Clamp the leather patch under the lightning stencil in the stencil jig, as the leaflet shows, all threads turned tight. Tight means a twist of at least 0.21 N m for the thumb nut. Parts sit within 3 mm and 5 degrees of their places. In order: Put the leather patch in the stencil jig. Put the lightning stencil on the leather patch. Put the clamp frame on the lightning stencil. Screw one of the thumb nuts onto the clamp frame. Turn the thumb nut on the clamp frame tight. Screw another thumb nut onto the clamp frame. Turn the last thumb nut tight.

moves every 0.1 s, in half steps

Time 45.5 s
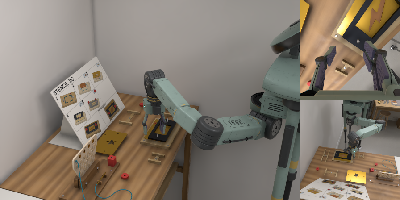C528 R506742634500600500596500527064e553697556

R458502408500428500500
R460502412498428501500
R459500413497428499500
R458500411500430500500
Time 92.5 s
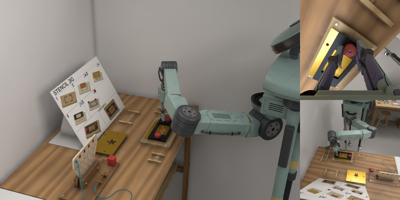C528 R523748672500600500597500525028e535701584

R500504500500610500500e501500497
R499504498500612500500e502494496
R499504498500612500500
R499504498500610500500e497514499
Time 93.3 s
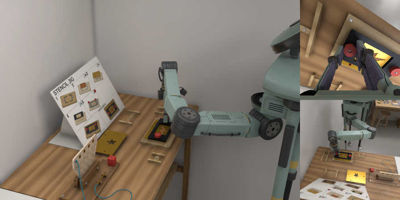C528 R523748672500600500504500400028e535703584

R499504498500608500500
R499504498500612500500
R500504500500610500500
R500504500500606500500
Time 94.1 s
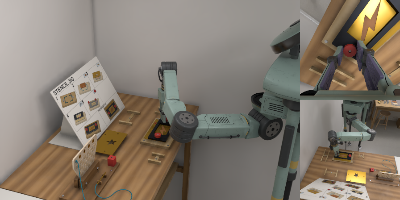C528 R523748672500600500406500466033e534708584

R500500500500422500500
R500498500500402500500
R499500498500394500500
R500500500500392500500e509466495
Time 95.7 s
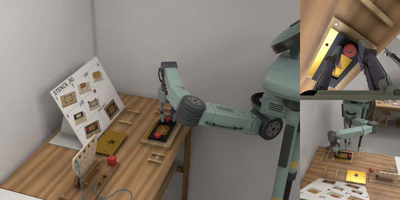C528 R523748672500600500594500535037e539690583

R500500500500392500500e499504498
R500500500500392500500
R500500500500392500500e500500500
R500500500500392500500e499504498
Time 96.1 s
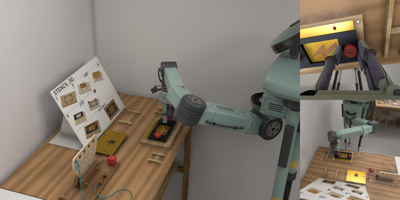C528 R522748672500600500539500592037e539689583

R500502500500392500500e500500500
R500500500500392500500e498504501
R500500500500392500500
R500500500500394500500e498504501
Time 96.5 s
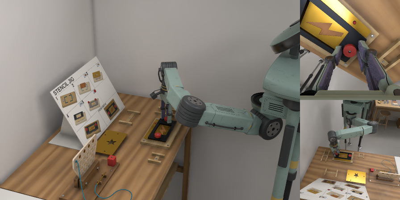C528 R522748672500600500458500591037e539689583

R500498500500394500500e497508499
R500500500500396500500
R500500500500410500500
R500500500500428500485
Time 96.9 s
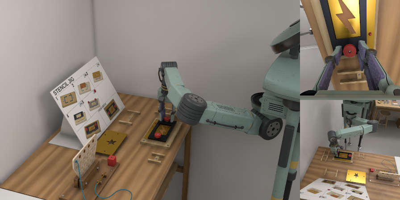C528 R523748672500600500407500538037e540687583

R499500498500454500500
R500500500500478500500
R500500500500492500500
hold
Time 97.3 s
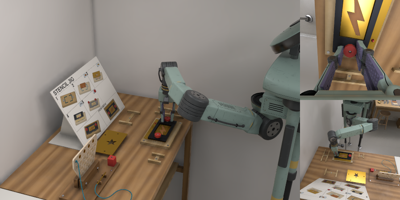C528 R523748672500600500401500516028e541684583

R500500500500500500492
hold
R498500501500504500500
R498500501500528500500
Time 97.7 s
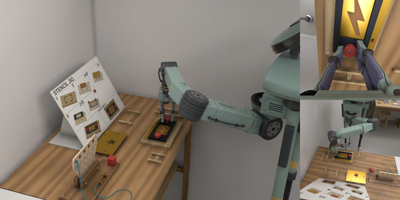C528 R523748672500600500401500517028e541684583

R500500500500556500500
R500500500500582500500
R500500500500598500500e486538497
R500500500500608500500
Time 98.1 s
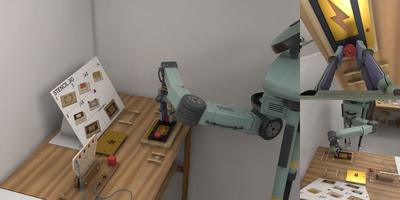C528 R523748672500600500427500569028e539690583

R500500500500606500500
R500500500500606500500
R500500500500610500500
R500500500500610500500
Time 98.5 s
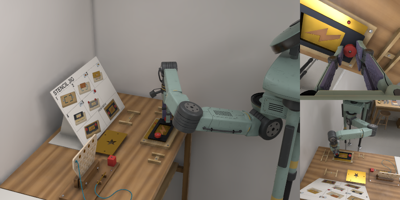C528 R523748672500600500500500600028e537697583

R500500500500610500500e490532503
R500500500500606500500
R500500500500602500500e497512502
R500500500500578500500e503488501
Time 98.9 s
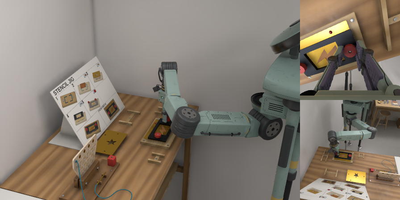C528 R523748672500600500573500569028e535702584

R500500500500550500500
R500500500500538500500
R500500500500538500500
R500500500500536500500
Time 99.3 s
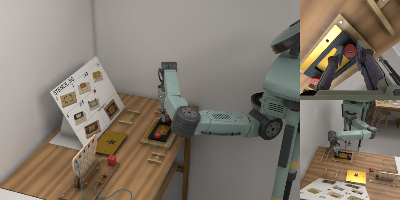C528 R523748672500600500592500540028e535702584

R500500500500540500500
R500500500500566500500e498506501
R500500500500594500500e503486498
R499500498500606500500
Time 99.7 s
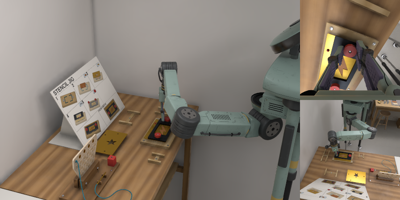C528 R523748672500600500600500490028e535702584

R499500498500606500500
R499500498500608500504e501496502
R500500500500606500500e503488498
R500500500500606500500
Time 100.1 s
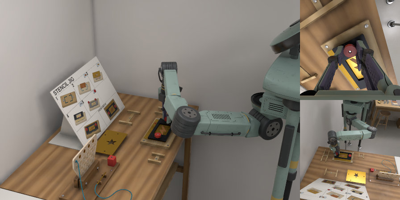C528 R523748672500600500561500421028e535702584

R499500498500608500500e500500500
R499500498500610500500e503488498
R499500498500610500500
R499500498500610500500e498508501
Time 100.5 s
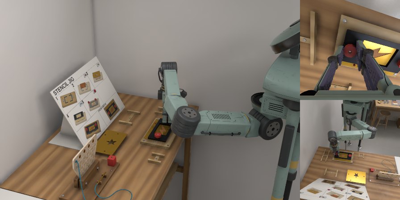C528 R523749672500600500483500402028e535702584

R500500500500608500500e502492499
R498500501500606500500
R497502499500604500500
R497500499500590500500
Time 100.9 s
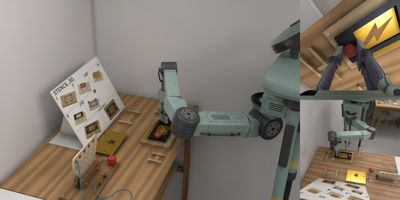C528 R523749672500600500422500438028e535704584

R498500501500564500510
R498500501500512500509
R500500500500460500500
R502500499500422500500
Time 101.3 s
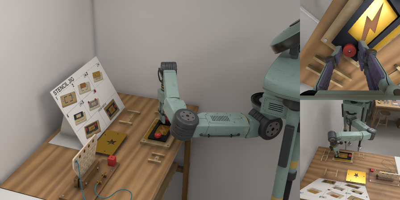C528 R522749672500600500410500456037e534705584

R500500500500402500500
R500500500500398500500e509470495
R500500500500394500500
R500500500501394502500
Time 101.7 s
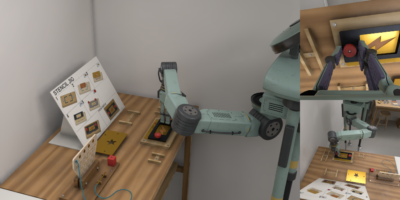C528 R523749672500600500465500406037e536699583

R500498500501394502500
R500498500500396500500
R500500500502396499500
R500500500502396499500
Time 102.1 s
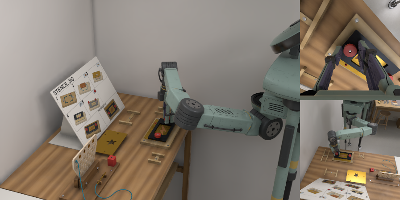C528 R522749672500600500544500410037e538692583

R500500500500396500500e505484501
R500500500500398500500e501496502
R500500500500396500500
R500498500500394500500e500500500
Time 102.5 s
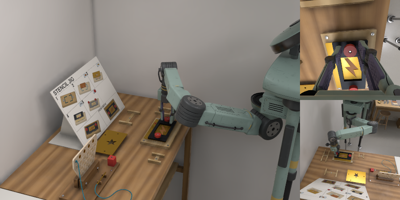C528 R522749672500600500595500469037e539689583

R500498500500394500500e497506499
R500502500500396500500e502496499
R500500500500396500500e500502500
R500500500500396500500
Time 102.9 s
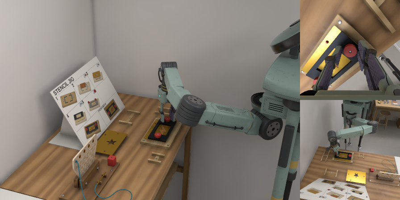C528 R523748672500600500588500548037e539690583

R500500500500396500500e497506499
R502498499500394500500e497506499
R500500500500396500500e503494501
R499500498500394500500e500502500
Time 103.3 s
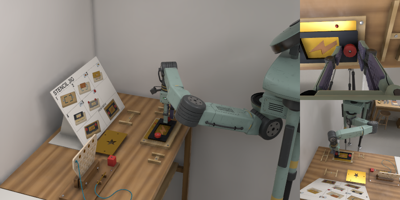C528 R522748672500600500527500596037e539689583

R500500500500398500500
R500500500500394500500e497506502
R500500500500398500500e497508499
R500502500500414500500
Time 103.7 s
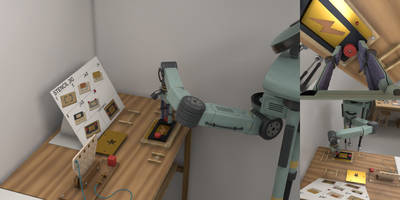C528 R523748672500600500459500591037e539690583

R500500500500432500485e503494501
R500498500500458500500
R500500500500478500500
R500500500500492500500
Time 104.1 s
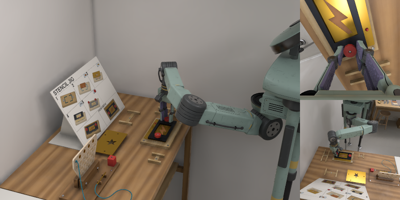C528 R523748672500600500424500565029e540688583

hold
hold
R500500500500526500492
R500500500500556500500e490524499
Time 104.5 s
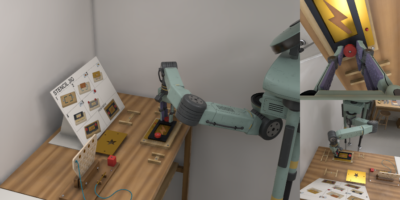C528 R523748672500600500428500569028e539689583

R500500500500582500500
R500500500500598500500
R500500500500606500500
R500500500500606500500
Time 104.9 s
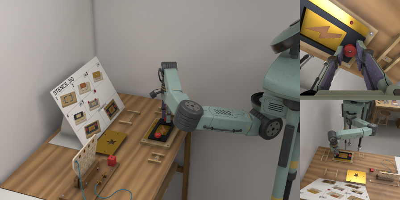C528 R522748672500600500489500599028e537695583

R500500500500606500500
R500500500500608500500e490534503
R500500500500608500500
R500500500500608500500e498508501
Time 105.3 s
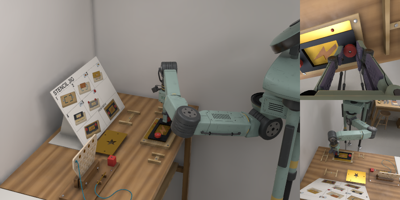C528 R522748672500600500565500576028e535702584

R500500500500606500500e503490501
R499500498500606500500
R499500498500606500500e497510502
R499500498500606500500e502492499
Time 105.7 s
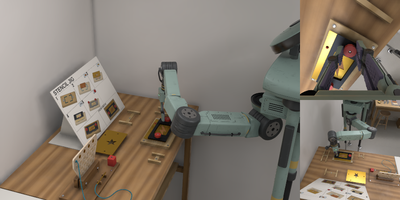C528 R523748672500600500600500505028e535702584

R499500498498606501500
R499500498498604501500
R499500498500606500500e502494499
R499500498500606500500e503488498
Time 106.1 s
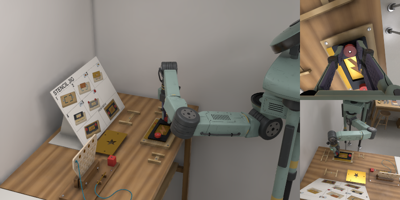C528 R523748672500600500579500439028e535702584

R499500498500604500500
R497500499500608500500e500500500
R497500499500608500500e503488498
R497500499501604502500
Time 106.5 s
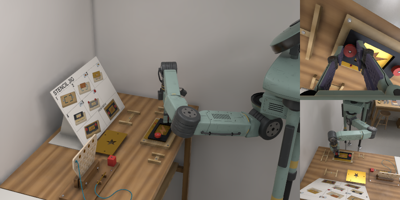C528 R523748672501600500500500400028e535701584

R497500499501606502500e498508501
R497500499501604502500e503488501
R498500501501606502500
R498500501501604502500
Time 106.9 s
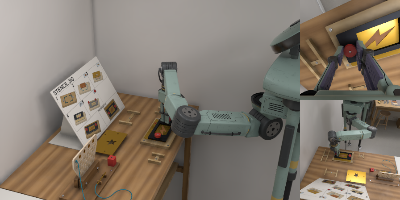C528 R523749672500600500428500430028e535702584

R498500501500590500500
R498500501500564500510
R498500501500510500509
R498500501500460500500
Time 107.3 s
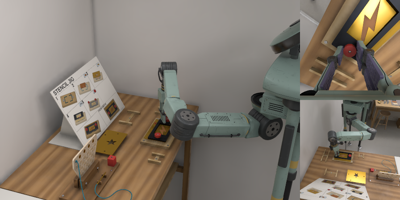C528 R522748672500600500406500466032e534705584

R500500500500424500500
R500500500501404502500
R500500500501396502500
R500500500500392500500
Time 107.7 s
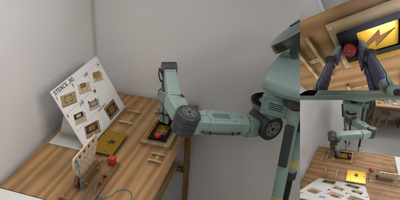C528 R522749672499600500447500415037e536700583

R502500499500392500500e511464495
R500500500502396499500
R500500500502396499500
R500498500500396500500
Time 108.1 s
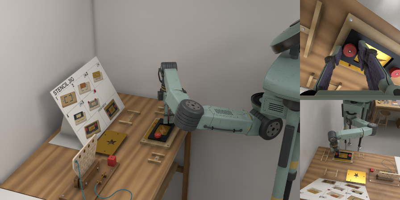C528 R522749672500600500526500403037e538693583

R500498500500398500500
R500500500500396500500e502494499
R500500500500396500500e500500500
R500500500500394500500e503494501
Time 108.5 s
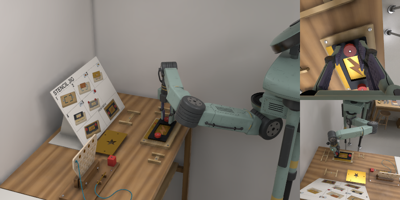C528 R523749672500600500587500451037e539690583

R500498500500396500500e498504501
R500500500500394500500
R500502500500396500500e500498500
R500500500500396500500e499506498
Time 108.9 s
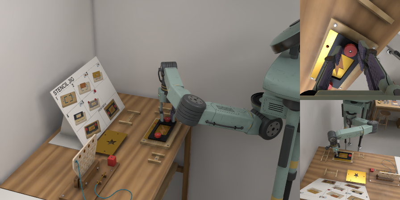C528 R522748672500600500596500528037e539689583

R500500500500394500500e500500500
R500498500500394500500e498504501
R500498500500394500500
R500502500500398500500e500500500
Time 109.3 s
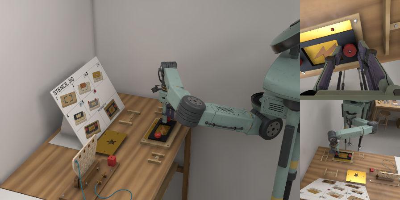C528 R523748672500600500555500583037e539689583

R500500500500394500500e497508499
R500500500500394500500e500500500
R500500500500394500500e500502500
R502500499500396500500
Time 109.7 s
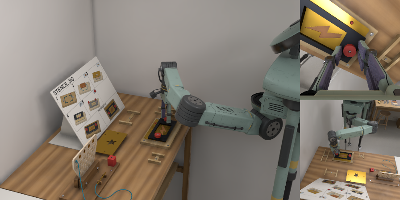C528 R523748672500600500468500595037e539690583

R500500500500416500500e503492501
R500498500500432500485e494514501
R500500500500458500500
R499500498500478500500
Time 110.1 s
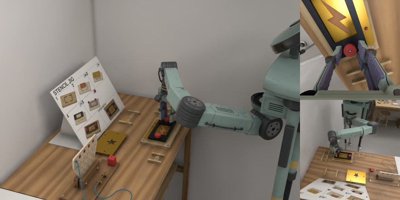C528 R523748672500600500425500566034e539690583

R500500500500492500500
hold
hold
R500500500500500500492
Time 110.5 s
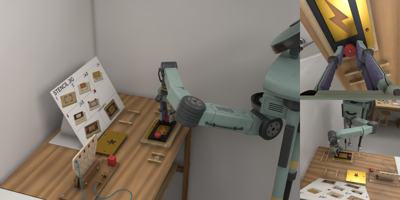C528 R523748672500600500423500564028e539690583

hold
hold
R500500500500526500500e494516501
R500500500500556500500
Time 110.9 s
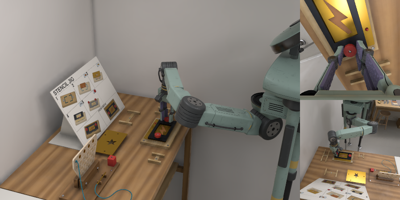C528 R523748672500600500428500569028e538691583

R500500500500582500500
R500500500500598500500
R500500500500606500500
R500500500500606500500
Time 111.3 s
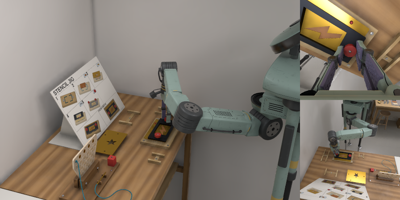C528 R522748672500600500490500600028e537697583

R500500500500606500500
R500500500500604500500e491530505
R500500500500608500500e497512502
R500500500500606500500e502494499
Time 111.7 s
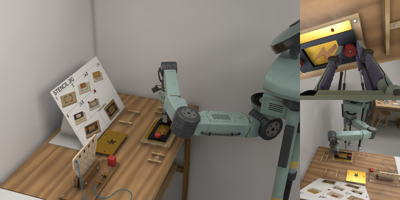C528 R523748672500600500565500576028e535702584

R500500500500606500500
R499500498500608500500e497512502
R499500498500606500500e503488498
R499500498500608500500
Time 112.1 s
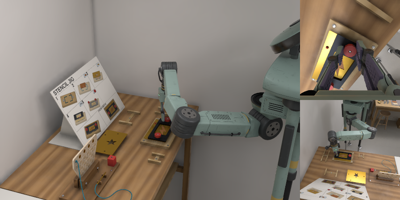C528 R523748672500600500600500505028e535701584

R499500498500606500500
R499500498500606500500e502494499
R499500498500606500500
R499500498498604501500
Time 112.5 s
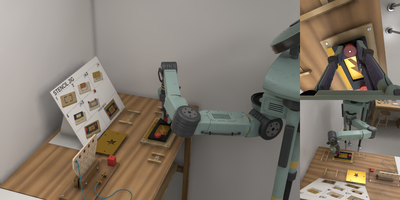C528 R523748672500600500572500430028e535702584

R499500498500604500500e501494502
R499500498500604500500e505482497
R497500499501604502500
R497500499501606502500e498508501
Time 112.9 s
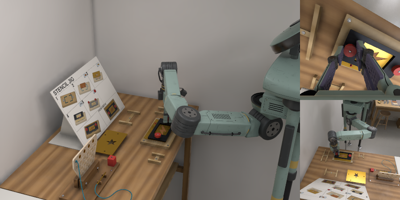C528 R523748672500600500499500400028e535702584

R497500499501606502500e503490498
R497500499501606502500
R497500499500604500500
R498500501500600500500
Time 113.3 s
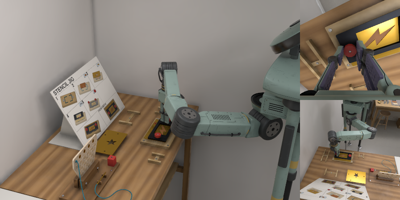C528 R523748672500600500427500432028e535703584

R498500501500570500500
R498500501501536502500
R498500501501522502500
R498500501500520500500
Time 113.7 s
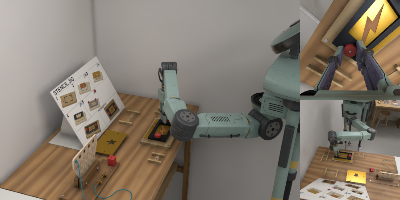C528 R523749672500600500407500464028e534706584

R498500501500522500500
R498500501500516500510
R498500501500484500509
R500500500500450500500
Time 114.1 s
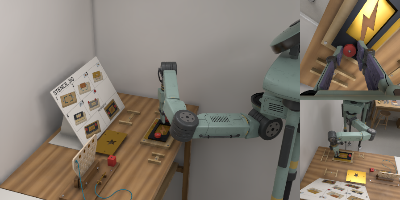C528 R522749672500600500405500468036e534706584

R500500500500422500500
R500500500500404500500
R500500500500394500500
R500500500500394500500
